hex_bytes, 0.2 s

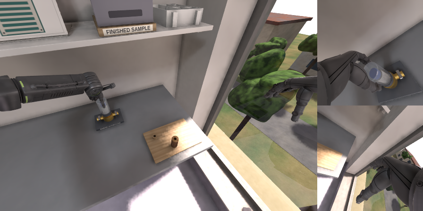R 360 248 259, 0 100 0, -6 0 100, 81, tips 13 -10 103, 18 89 104, 3 90 105, -11 90 102, -24 88 86. L -310 444 489, 1 100 -1, 59 -1 -81, 61, tips 12 -2 105, 20 -75 105, 6 -76 105, -8 -34 56, -18 -33 50. Base. Camera 1412, 0 69 72, 100 0 0

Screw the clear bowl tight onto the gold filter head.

8008008008008008000008008008008008008008008008008008008008008008008028098018007FF3DD5588007D48008008328008008297F9800800800800800800800800800
